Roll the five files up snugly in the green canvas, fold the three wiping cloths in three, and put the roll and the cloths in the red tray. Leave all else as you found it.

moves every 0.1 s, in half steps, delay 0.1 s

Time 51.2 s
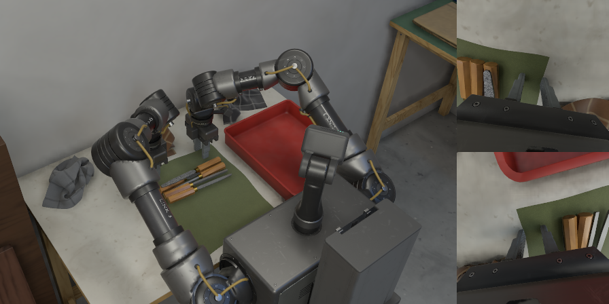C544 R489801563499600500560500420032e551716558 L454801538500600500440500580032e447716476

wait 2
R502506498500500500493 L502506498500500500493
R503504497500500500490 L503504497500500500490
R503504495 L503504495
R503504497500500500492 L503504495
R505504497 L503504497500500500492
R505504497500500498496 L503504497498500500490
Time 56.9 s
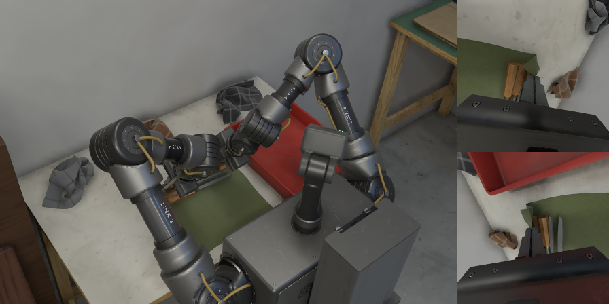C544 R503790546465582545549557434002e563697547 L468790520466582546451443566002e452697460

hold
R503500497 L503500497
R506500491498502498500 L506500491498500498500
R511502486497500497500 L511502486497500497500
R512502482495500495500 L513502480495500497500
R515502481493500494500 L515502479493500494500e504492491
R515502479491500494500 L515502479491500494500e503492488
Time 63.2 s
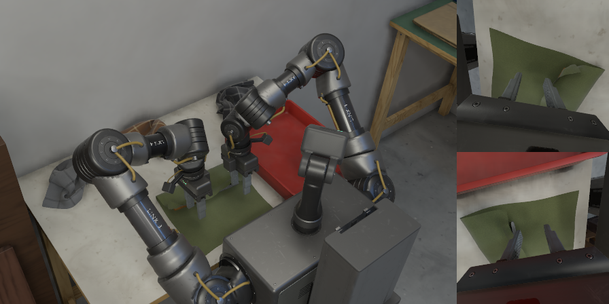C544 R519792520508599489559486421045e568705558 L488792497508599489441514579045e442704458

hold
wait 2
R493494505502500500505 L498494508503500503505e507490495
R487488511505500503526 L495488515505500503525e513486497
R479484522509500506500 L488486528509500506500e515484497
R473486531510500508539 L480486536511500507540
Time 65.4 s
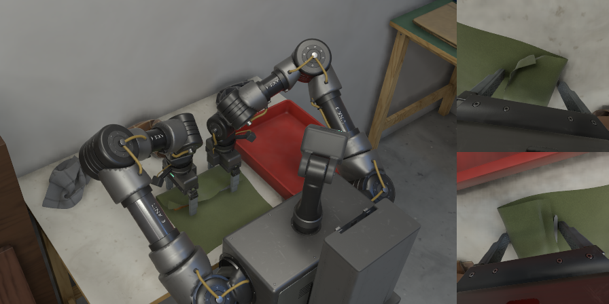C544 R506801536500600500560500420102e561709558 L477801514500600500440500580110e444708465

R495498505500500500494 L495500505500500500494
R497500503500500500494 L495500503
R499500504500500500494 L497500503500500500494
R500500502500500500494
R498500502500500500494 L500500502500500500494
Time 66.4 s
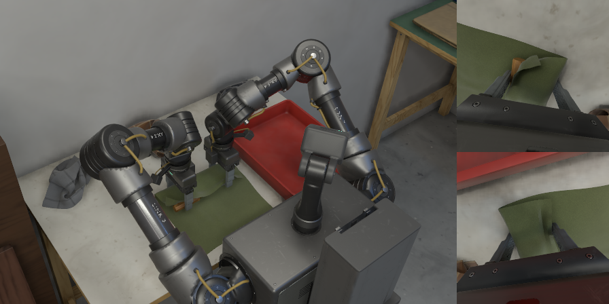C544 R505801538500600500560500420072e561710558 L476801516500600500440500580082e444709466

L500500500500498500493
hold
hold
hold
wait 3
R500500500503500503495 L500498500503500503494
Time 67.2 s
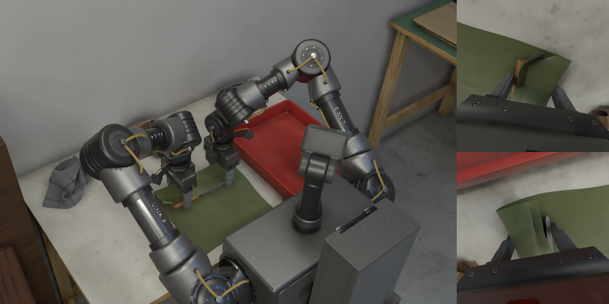C544 R505801538500600500560500420069e560710558 L476801516500600500440500580070e444709466

R500498502507500506489 L500498502507500506488
R500496500510500508500 L500496502511500507500
R500496500510500508494 L500494500513500507491
R500496500512500509500 L500494500512500509500
R500496500512500509495 L500494500512500509490
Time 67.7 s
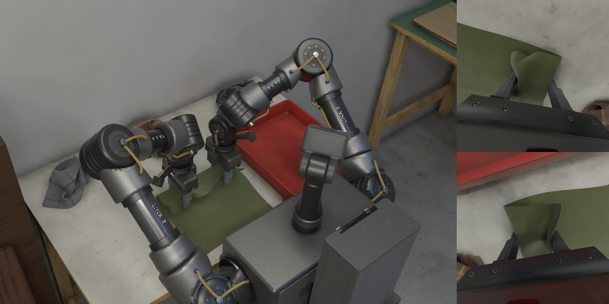C544 R504800538495600507560509420053e561708558 L476800516495600507440491580061e444707465

R502496498512500509500 L502494500512500509490
R500494498510500508494 L500492500512500509490
R500494498510500508500 L500492500512500509500
R500494500510500508500 L500494500512500509500
hold
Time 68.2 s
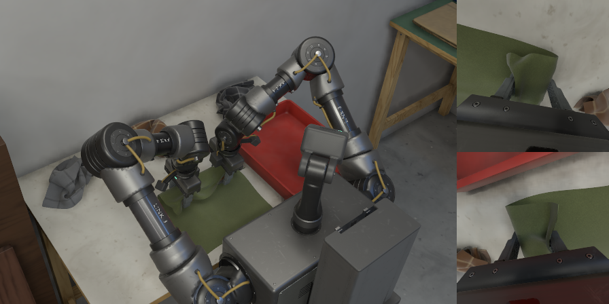C544 R504799538487598517558522422050e562706556 L476799516487598517442479578060e446705463

hold
L500498500
hold
R500498498502500500500
hold
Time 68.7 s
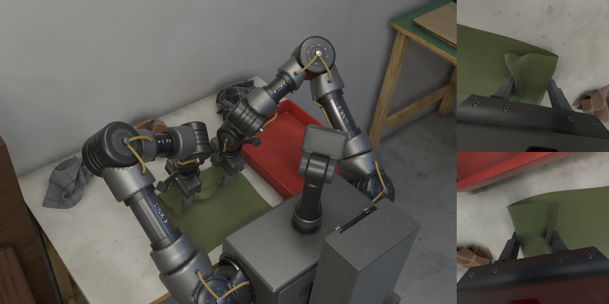C544 R504799538485597519558524422051e562705555 L475799516486597519442476578061e446704463

hold
hold
hold
hold
hold
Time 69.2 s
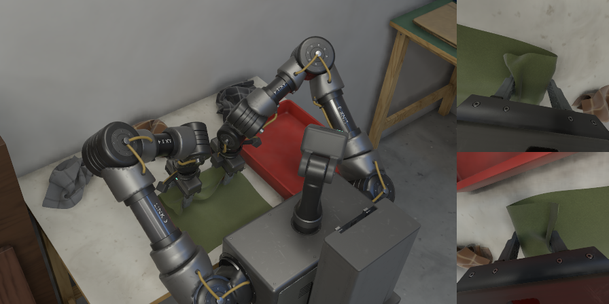C544 R504799538485597520558525422050e562705554 L476799516486597519442476578060e446704463

hold
hold
hold
hold
hold
hold
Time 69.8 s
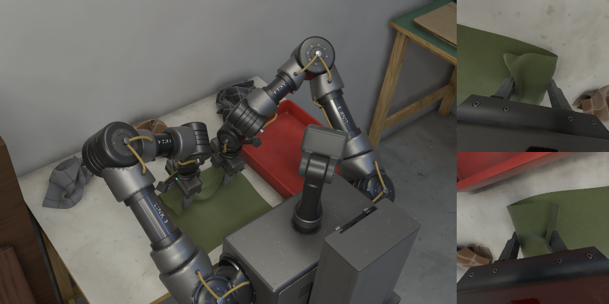C544 R504799538485597520558525422051e562705555 L476799516486597519442476578061e446704463

hold
hold
hold
hold
hold
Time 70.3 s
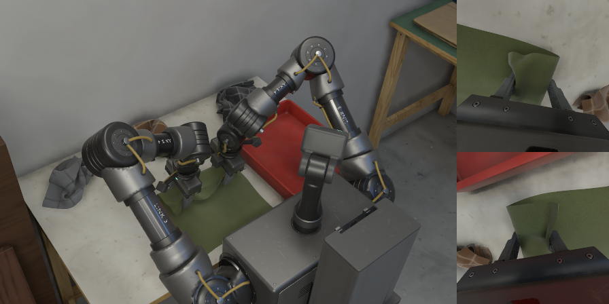C544 R504799538485597520558524422051e562705555 L476799516486597519442476578061e446704463

hold
hold
hold
hold
hold
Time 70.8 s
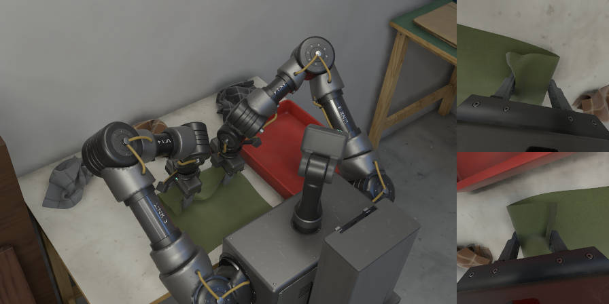C544 R504799538485597520558525422051e562705554 L476799516486597519442476578061e446704463

hold
hold
hold
hold
hold
hold
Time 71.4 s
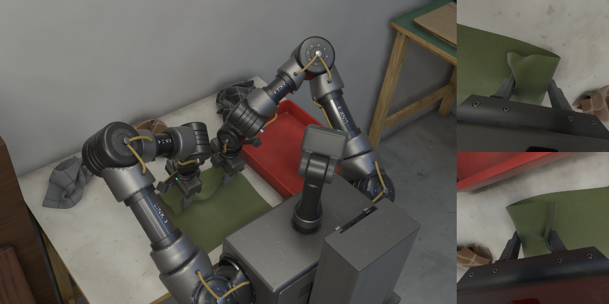C544 R505799538485597520558524422046e562705554 L475799516486597519442476577060e446704463

hold
hold
hold
R500500500500500500504
Re503494497
hold
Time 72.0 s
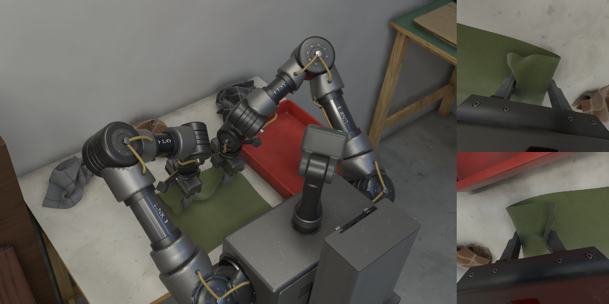C544 R505799538485597519558524422046e562705555 L475799516486597519441476577060e447704463

R500498500500500500496
hold
hold
hold
hold
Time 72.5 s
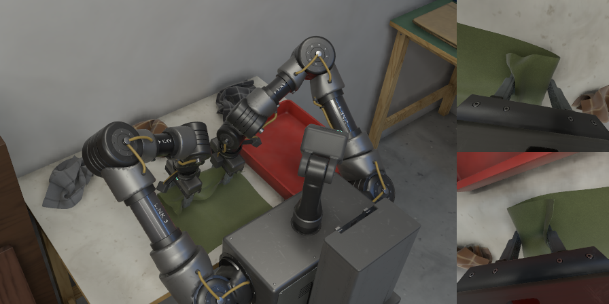C544 R504799538486597519558524422047e562704554 L475799516486597519441476577060e447704463

hold
hold
hold
hold
hold
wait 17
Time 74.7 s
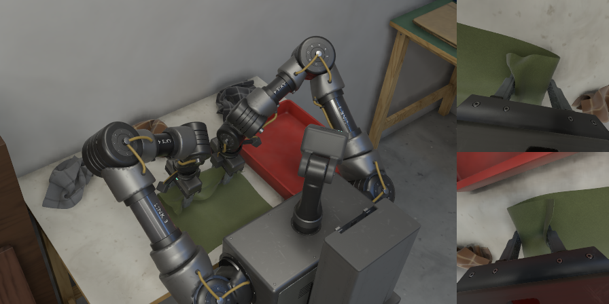C544 R504799538486597519558524422047e562704554 L476799516486597519441476577060e446704463

hold
hold
hold
hold
hold
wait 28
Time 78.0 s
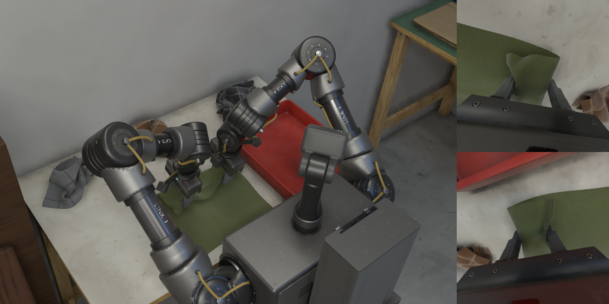C544 R504799538486597519558524422047e562704554 L476799516486597519441476577060e446704463

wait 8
R500500500500500500507 L500498500500502500514
L500498500500502500503
hold
hold
hold
hold
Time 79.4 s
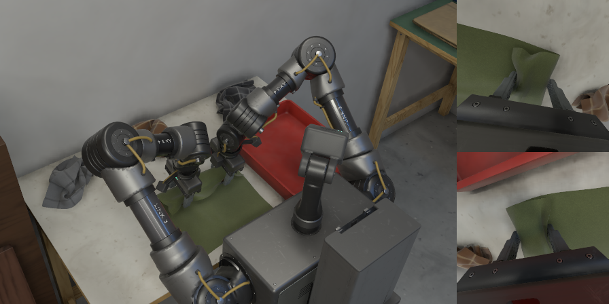C544 R504799538486597519558524422054e562704554 L476798516486597519442476578064e446704463

hold
hold
hold
hold
hold
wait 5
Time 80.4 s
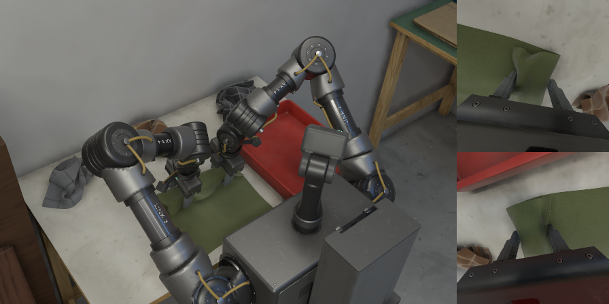C544 R504799538486597519558524422054e562704554 L475798516486597519442476578064e446704463

hold
hold
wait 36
R500500502498500500509 L500500502498500500508
R497500503495500497514 L497502503495500497513
R497502505488500491500 L497504503488500491500
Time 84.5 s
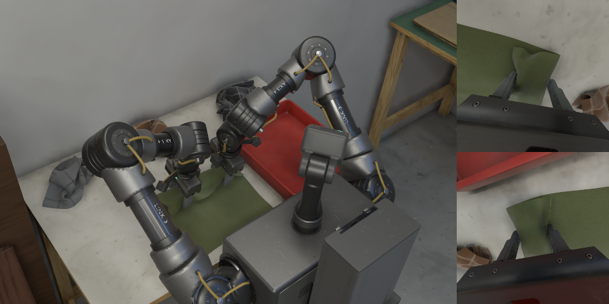C544 R504799538486597518558523422055e562704554 L475798516486597518442477578069e446704463

R497504503484500488500 L497506503484500488500e493510505
R497506503483500486500 L497506503483498486500
R500506502481500485500 L500506502483498486500
R500504500481500485500 L500504500481500485500
R500504500482500488500 L500504500483500486500
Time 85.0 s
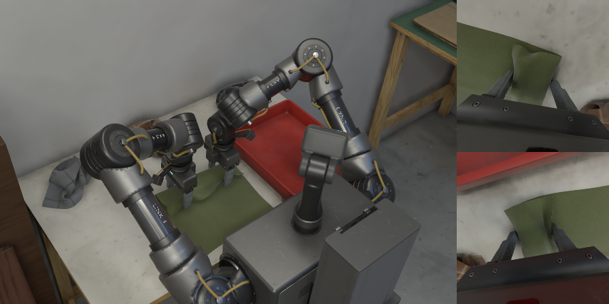C544 R504800539497600504560505420068e561708557 L475800517497600504440495580077e445707465

R500504500486500489500 L500504500486500489500
R500502500490500492500 L500504500489500493500
hold
hold
hold
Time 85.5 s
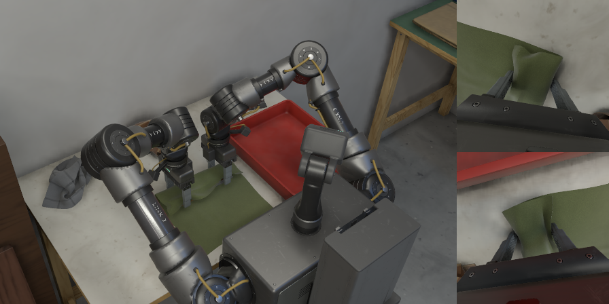C544 R504800539504600494560493420068e559711559 L475801517504600494440507580077e444710467

hold
hold
R502502498500500500497 L500500500500500500497
R503500497500500500509 L500500498500500500509
R503500497
R500500498500500500497 L500500498500500500497
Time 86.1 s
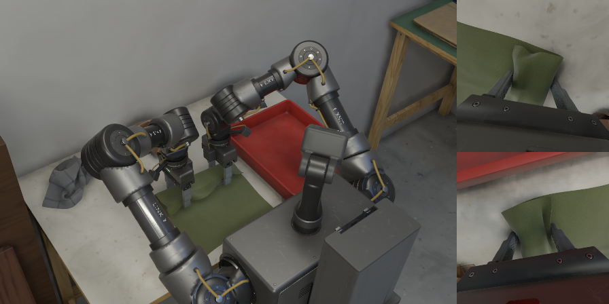C544 R504801539504600494560493420065e560711559 L475801517504600494440507580074e444710467

hold
hold
R500500500500500500497 L500500500500500500497
hold
R500500500500500500497
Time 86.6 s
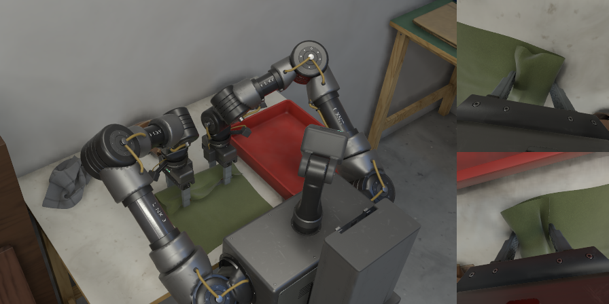C544 R504801538504600494560493420060e560711559 L475801517504600494440507580068e444710467

hold
hold
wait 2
R500500500509500506500 L500500500509500506500
R498500502516500512500 L500500502516500512500
R500496502519500515500 L500496502519500515500
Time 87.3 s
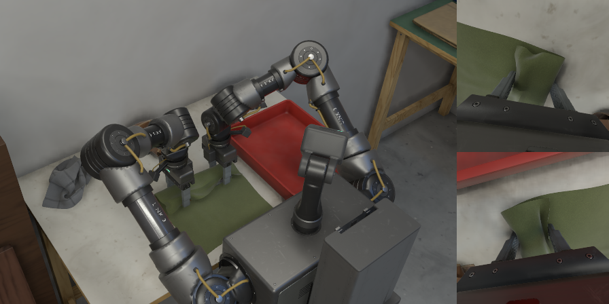C544 R504801539503600496560495420057e560711559 L475801517503600496440505580068e444710467

R500494502519500515497 L500494502519500515500
R500492502519500515509e507478485 L500492502519500515500
R498492502519500515500e504476482 L500492502521500515500
R498492502519500515500e502478482 L498492502521500515500
R500494502519500515497 L498492502519500515497
